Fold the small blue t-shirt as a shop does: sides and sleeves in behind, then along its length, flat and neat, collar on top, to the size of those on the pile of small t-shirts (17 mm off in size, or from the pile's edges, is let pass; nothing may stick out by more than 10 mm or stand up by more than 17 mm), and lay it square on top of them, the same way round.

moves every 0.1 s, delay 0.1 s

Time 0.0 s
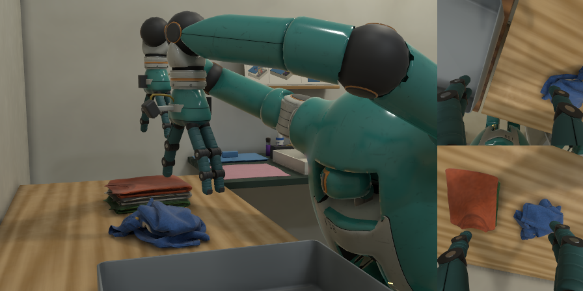C508 R461534547500600499557499418126t500425646i512574647m488574647e494503609 L487543450500600500444500583126t500575645i512426647m488426647e548496409

hold
B500498497
B499492489
B498485478
B497478467
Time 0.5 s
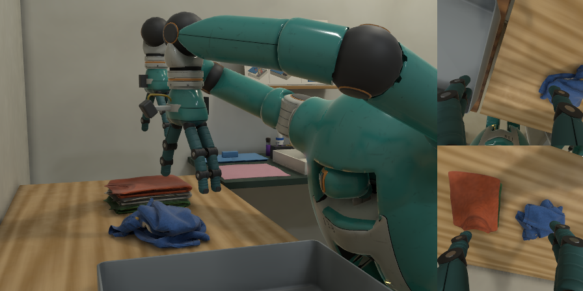C508 R461534554500600500554499416126t500425646i512574647m488574647e495503615 L484543456500600500446500584126t500575645i512426647m488426647e544496413

B496472459
B495469454
B495468452
B495468452
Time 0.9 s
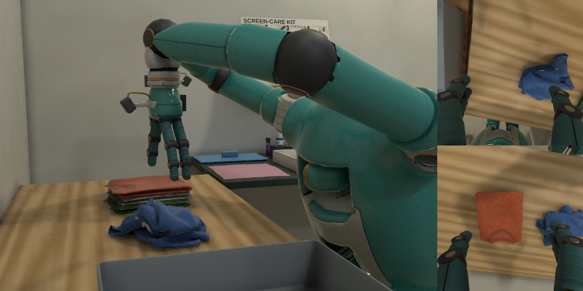C508 R462534584500600499542499409126t500425646i512574647m488574647e504503639 L472543483500600500458500591126t500575645i512426647m488426647e525496433

B495470456
B496474462
B497481471
B498488481
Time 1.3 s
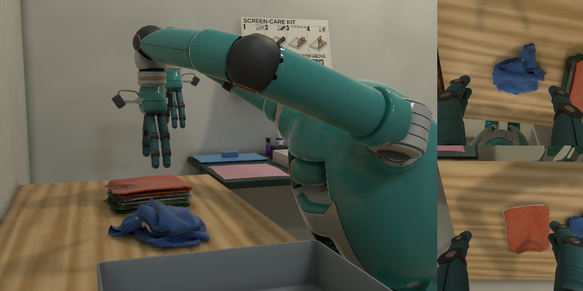C508 R466534610500600499532499405126t500425646i512574647m488574647e514503659 L464543509500600500469501595126t500575645i512426647m488426647e512496452

hold
hold
hold
L504501487t500492500i500508500m500509500 B500499499
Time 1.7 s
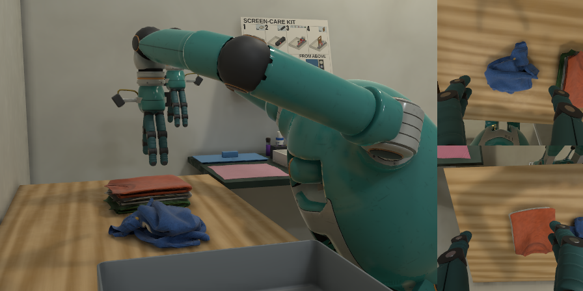C508 R467534611500600499530499405126t500425646i512574647m488574647e516503661 L464543510500600500470500595126t500575645i512426647m488426647e510496454

L508501476t500488500i500512500m500512500
L509501471t500489500i500511500m500511500
L509501470t500492500i500511500m500511500
L509502469t500493500i500511500m500511500
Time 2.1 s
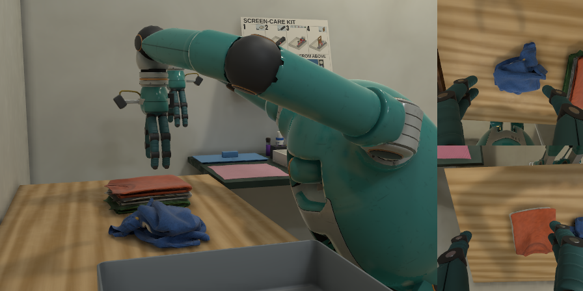C508 R467534612500600499530499405126t500425646i512574647m488574647e516503662 L467543500500600500470500595105t500562646i512440647m488440647e515497444

L509501470t500494500i500511500m500511500
L509501471t500494500i500511500m500511500
L509501470t500493500i500511500m500511500
L509501470t500492500i500511500m500511500
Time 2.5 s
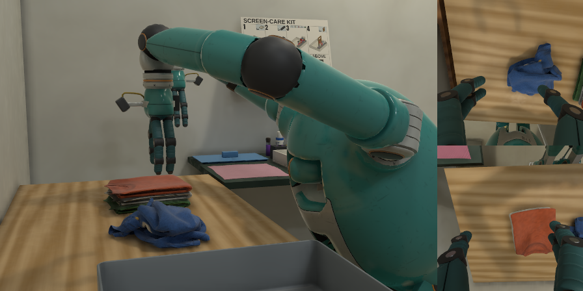C508 R467534612500600499530499405126t500425646i512574647m488574647e516503662 L471544487500600500470500595083t500554646i512454647m488454647e521498433

L509502470t500492500i500511500m500511500
L509502470t500491500i500512500m500512500e518500480
L509501470t500491500i500511500m500511500
L509501471t500491500i500505500m500505500
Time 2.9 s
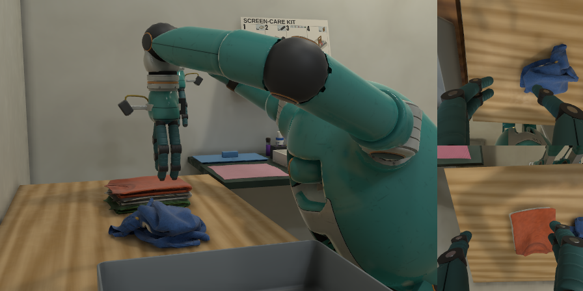C508 R467534612500600499530499405126t500425646i512574647m488574647e516503662 L475544474500600500470500595058t500543646i512468647m488468647e529499424

L508501473t500489500i500504500m500504500
L505501482t500489499
L502500494500500500500t500492498i500509498m500508498
L500500500t500497500i500501500m500501500
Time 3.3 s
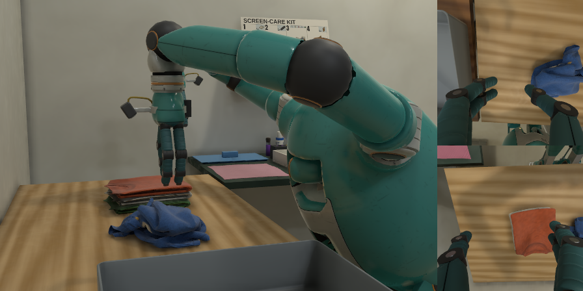C508 R467534612500600499530499405126t500425646i512574647m488574647e516503662 L477545466500600500470500595041t500531645i512473647m488473647e533500419

Lt500498500i500499500m500499500
hold
Lt500499500
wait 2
R499499501499501501500
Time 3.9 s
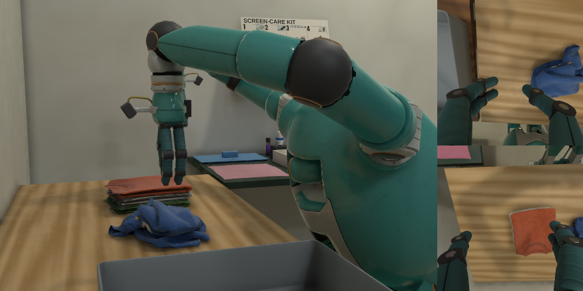C508 R467534612500600499530499405126t500425646i512574647m488574647e516503662 L477545467500600500470500595040t500529645i512472647m488472647e533500419

R499499501499502501500
R500499501500502501500
R499499501500502501500
R499498501499502502500
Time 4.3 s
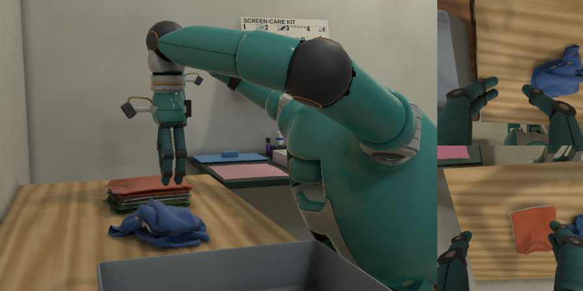C508 R466533613498600498527499404126t500425646i512574647m488574647e517503662 L477545467500600500470500595040t500529645i512472647m488472647e533500419

R499498501499502502500e501504502
R499499501499503502500e500504501
R498499501499503502500
R498499501498503501500
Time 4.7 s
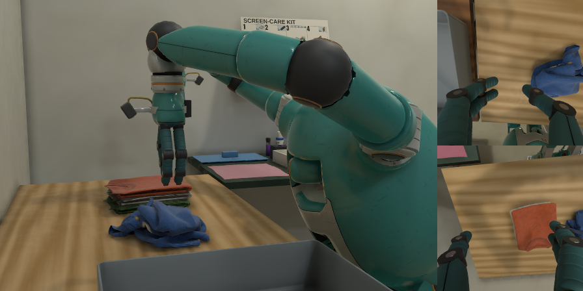C508 R466533613495600497523498403126t500425646i512574647m488574647e517504663 L477545467500600500470500595040t500529645i512472647m488472647e533500419

R498498501498504502500e500505502
R498498502498504502500
R497498501498504503500
R497499501498505502500
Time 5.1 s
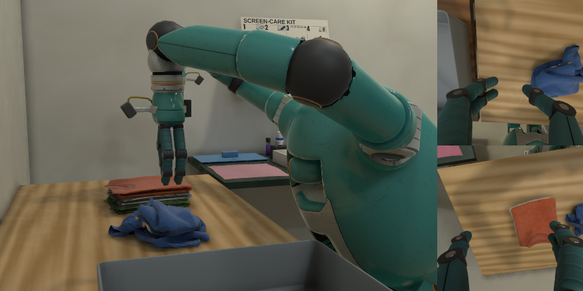C508 R465532614492600494518496402126t500425646i512574647m488574647e518506664 L477545467500600500470500595040t500529645i512472647m488472647e533500419

R497498501498505502500e500506502
R497498501497504502500
R496498501497504503500e500507502
R496499501497505503500e499508502
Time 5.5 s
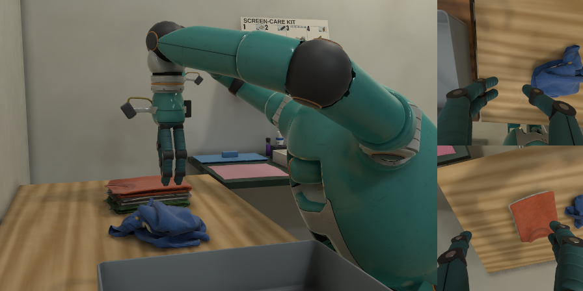C508 R463531614488599491512492401126t500425646i512574647m488574647e518508664 L477545467500600500470500595040t500529645i512472647m488472647e533500419

R496499500496505503500e499508502
R495499499496505502500e499507502
R495499498496505502500e498507501
R495499497496505502500e497508501
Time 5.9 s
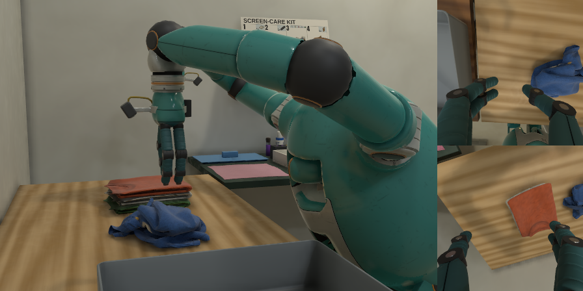C508 R461531613484598487504487401126t500425646i512574647m488574647e518511665 L477545467500600500470500595040t500529645i512472647m488472647e533500419

R494499497495505502500e497509501
R493499496495504502500e495509500
R493500495495504502500e495510500
R493498494495504502500e494508499
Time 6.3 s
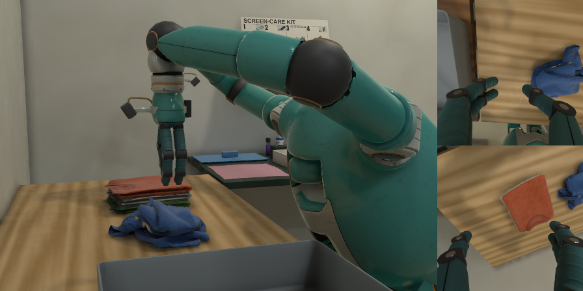C508 R458530611480596481498480402126t500425646i512574647m488574647e516515665 L477545467500600500470500595040t500529645i512472647m488472647e533500419

R493499493495504502500e494509499
R493499492495504501500e492509498
R492500491494504501500e490511497
R491501490494503500500e490511497
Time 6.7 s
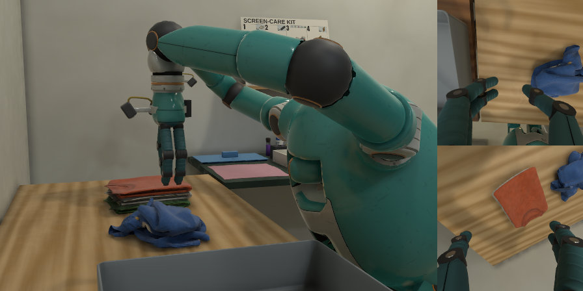C508 R455530608477594475493472404126t500425646i512574647m488574647e512519664 L477545467500600500470500595040t500529645i512472647m488472647e533500419

R490504488494502499500e489511496
R489506487494501499500e487514495
R489509485493500498500e486515494
R488511481493499497500e484514492
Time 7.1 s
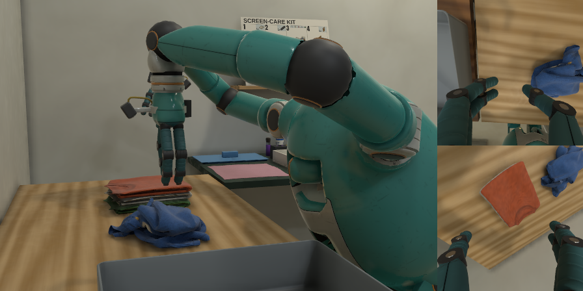C508 R450532602479592467490464407126t500425646i512574647m488574647e507524662 L477545467500600500470500595040t500529645i512472647m488472647e533500419

R488513477493498496500e480515490
R488513474494497496500e479516487
R489512471495496496500e477513484
R490512467496495496500e476511482
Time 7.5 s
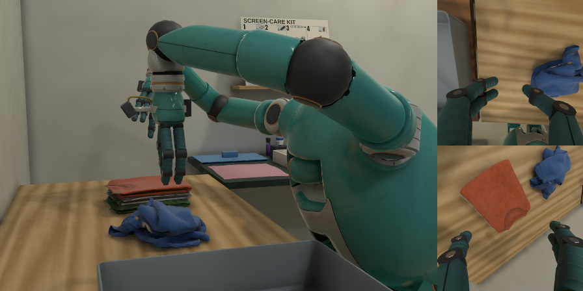C508 R445538591486590458492457410126t500425646i512574647m488574647e498530656 L477545467500600500470500595040t500529645i512472647m488472647e533500419

R491510464496494497500e477507481
R493507462497494498500e477504479
R495505461498493498500e477500477
R497505460500493498500e479498478
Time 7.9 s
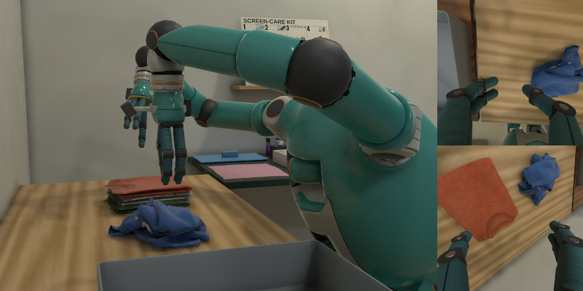C508 R443541575494589454498454411126t500425646i512574647m488574647e488531647 L477545467500600500470500595040t500529645i512472647m488472647e533500419

R498503460501493499500e479495476
R500501461501493500500e480492475
R502500462502493500500e481489474
R503499463503494501500e484487476
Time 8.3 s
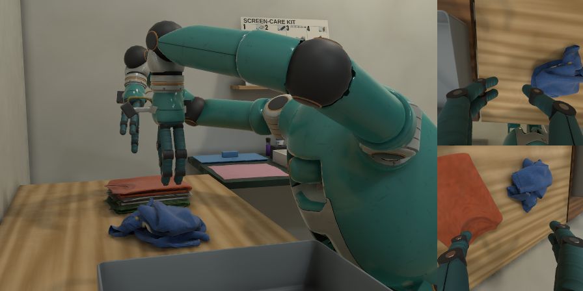C508 R443542558500590456507456410126t500425646i512574647m488574647e479528636 L477545467500600500470500595040t500529645i512472647m488472647e533500419

R504498464504494502500e485484475
R504497466504494502500e487482475
R505497469505494503500e489482476
R505496472505495504500e491480477
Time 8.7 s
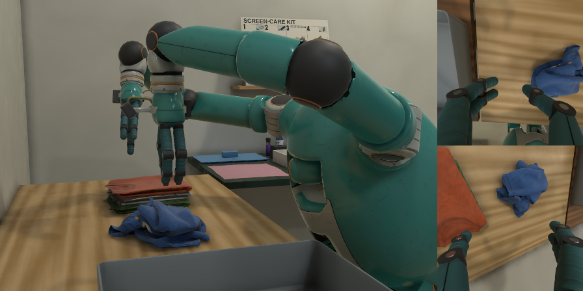C508 R444541543501593463516463409126t500425646i512574647m488574647e473521625 L477545467500600500470500595040t500529645i512472647m488472647e533500419

R505497474506496504500e493479478
R505495476506496504500e495477478 Le501497500
R505496479506496505500e497477480
R504497482506497505500e498480481
